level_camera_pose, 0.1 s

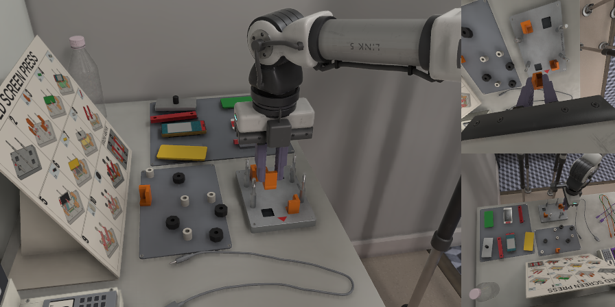R 63 415 547, 0 100 0, 99 0 14, 18. Base. Camera 1268, 0 57 82, 100 0 0
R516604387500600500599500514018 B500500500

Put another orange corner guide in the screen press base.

R516612387501600500599499516011
